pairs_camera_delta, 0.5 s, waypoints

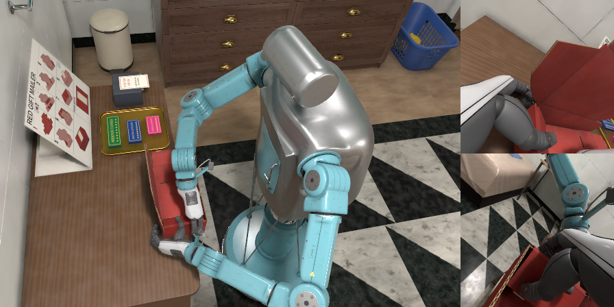R -115 217 1335, -8 61 79, 24 78 -58, 47, tips 15 16 125, 22 78 126, 4 78 125. L -197 222 1300, -23 -58 78, 92 -39 -1, 55, tips 15 -12 124, 21 -82 125, 4 -82 125. Base. Camera 1234, 8 -62 -78

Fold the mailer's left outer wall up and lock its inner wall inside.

R: position x=-1 y=+4 z=+6 rotation rx=-0.1 ry=+0.1 rz=+0.0 grip=+1 thumb thumb_x=+1 thumb_y=+0 thumb_z=-1 index index_x=+0 index_y=+0 index_z=+0 middle middle_x=+0 middle_y=+0 middle_z=+0 | L: position x=+0 y=+0 z=+0 grip=+1 thumb thumb_x=+0 thumb_y=+0 thumb_z=+0 index index_x=+0 index_y=+0 index_z=+0 middle middle_x=+0 middle_y=+1 middle_z=+0 | base forward=+0 left=+0 turn_left=+0.0
